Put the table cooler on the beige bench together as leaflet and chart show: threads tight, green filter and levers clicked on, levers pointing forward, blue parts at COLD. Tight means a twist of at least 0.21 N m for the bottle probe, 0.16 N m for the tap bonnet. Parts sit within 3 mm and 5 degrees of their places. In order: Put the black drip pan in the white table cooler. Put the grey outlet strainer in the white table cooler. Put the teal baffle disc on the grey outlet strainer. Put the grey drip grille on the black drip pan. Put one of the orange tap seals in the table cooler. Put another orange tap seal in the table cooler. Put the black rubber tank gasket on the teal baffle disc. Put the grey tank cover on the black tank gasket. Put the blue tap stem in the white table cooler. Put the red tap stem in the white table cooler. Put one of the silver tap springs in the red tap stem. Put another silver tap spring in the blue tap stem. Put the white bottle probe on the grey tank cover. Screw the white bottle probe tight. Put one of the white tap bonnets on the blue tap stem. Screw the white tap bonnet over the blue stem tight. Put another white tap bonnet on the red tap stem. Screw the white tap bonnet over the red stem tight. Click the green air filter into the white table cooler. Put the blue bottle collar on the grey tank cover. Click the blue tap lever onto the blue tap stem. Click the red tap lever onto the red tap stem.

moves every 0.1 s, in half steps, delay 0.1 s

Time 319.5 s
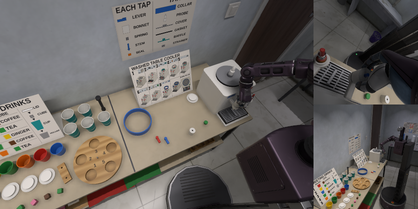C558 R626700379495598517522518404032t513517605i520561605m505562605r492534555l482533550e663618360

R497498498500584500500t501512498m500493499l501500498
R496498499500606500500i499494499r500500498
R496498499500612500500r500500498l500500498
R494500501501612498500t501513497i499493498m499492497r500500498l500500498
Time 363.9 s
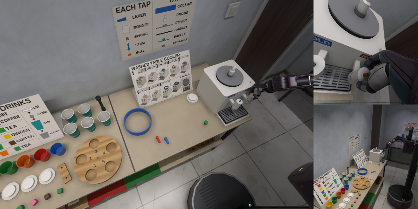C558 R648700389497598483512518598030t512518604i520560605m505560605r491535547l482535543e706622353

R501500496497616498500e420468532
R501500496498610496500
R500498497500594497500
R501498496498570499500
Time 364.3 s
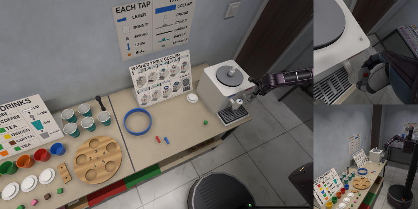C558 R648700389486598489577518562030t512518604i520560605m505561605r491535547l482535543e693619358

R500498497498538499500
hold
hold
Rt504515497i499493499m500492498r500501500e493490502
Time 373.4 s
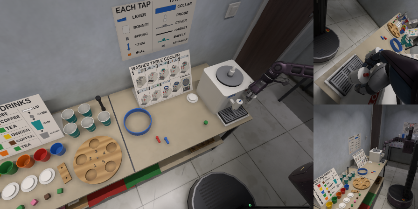C558 R648700389514599510421517441043t513512604i520567605m505567605r491534555l482533550e701627355

R501500496501412498500e443486519
R501498498503438500500
R501498498501470498500e478486506
hold
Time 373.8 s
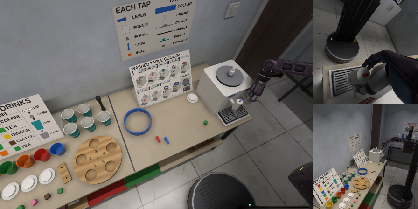C558 R648700389506599516463517409043t513512604i520567605m505567605r491534555l482533550e690626358

R500498497
hold
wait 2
Rt500505500i500495500m500495500
R500498497500498500500
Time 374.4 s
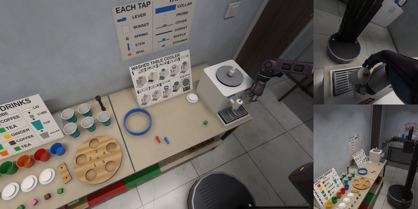C558 R648700389506599516464517408043t513512604i520567605m505567605r491534555l482533550e689625359

Rt500505500i500495500m500495500
Rt500504500i500495500m500495500
Rt500504500i500495500m500499500
Rt500503500i499499500m500498500
Rt500510498i499496499m500495498r500500498l500500499
R498500499502508501500t501516496i499493498m500492497l500500498
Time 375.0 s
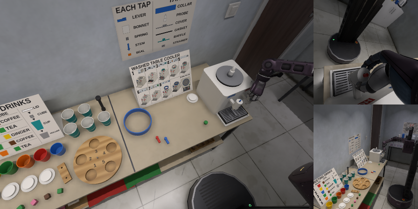C558 R648700389506599516465517408032t513516605i520561606m505562606r491534555l482533550e689625359

R498500499502546501500t501517496i499492498m500491497r500500498l501500498
R497498500500588500500t501518495i499490498m500490497r500500498l501501498
R497498500500610500500r500500498l501501498e558484484
R497498500500614500500r500500498l500500498
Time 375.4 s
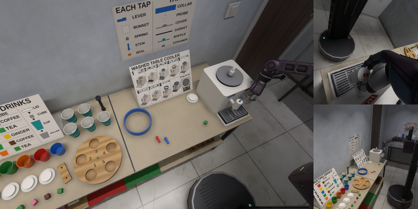C558 R648700389509598515447517417030t512518604i520560605m505561605r491534553l482533548e694625357

R497498500500616500500t502517496r500500498l500500498
R499498502500614500500
R499498502502604501500t503518495r500500498l500500498
R499498502502592501500
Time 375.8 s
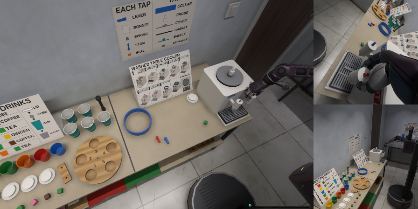C558 R648700389518598501402518491029t512518604i521560605m506561605r491534551l482534545e705621354

R500498500500588500500i498491498r500501498l500501498e509464494
R500498500500582500500e508486496
R498500499498578499500e519514492
R498500499500584500500
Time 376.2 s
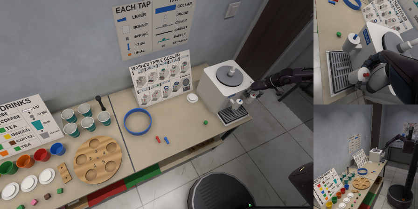C558 R648700389515598491415518549029t513518604i521560605m506560605r492535548l482535543e707615352

R501498498500598500500r500501499
R502498501500612500500
R502500501498618499500t505517496m499490497e485538506
R503500500498618499500e465528516
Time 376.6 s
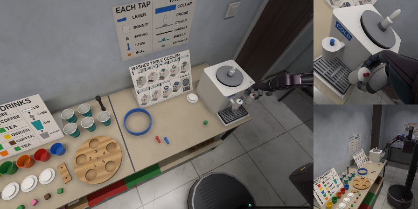C558 R648700389506598484462517591029t512519604i521560605m506561605r492536548l482535543e709620352

R503498500500616500500
R500500497500618497500e435488529
R501500496498618499500e420466532
R501498496498610499500
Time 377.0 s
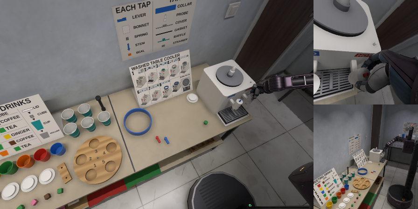C558 R648700389492598484541518590029t514518604i520560605m505560605r492536547l482535543e700623355

R501498496500592497500t501518495
R500498497498568499500
R500498497498538499500
hold
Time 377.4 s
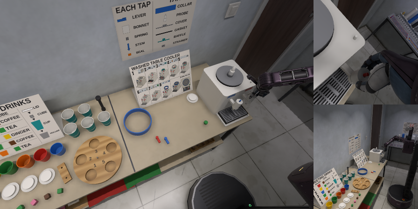C558 R648700389484598492587518547029t513518604i520560605m505560605r492536547l482535543e689620359

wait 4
R500496497
hold
hold
Rt501511498i499495499m500495499
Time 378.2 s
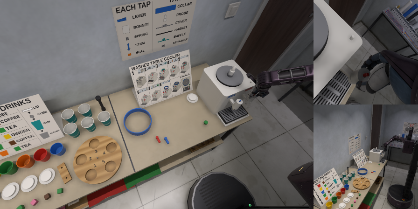C558 R648700389485598492589517542030t513517604i520560605m505560605r492536547l482535543e688620359

Rt500502500i500499500m500499500
Rt500498500i500502500m500502500
R500498497502492501500t500497500i500504500m500504500
R498498499502454501500t500495500i500506500m500506500r500499501l500500501
R497498500500414500500t500495500i500505500r500499504l501498502
R498498499500392500500t500497500r500499503l500498504e537468488
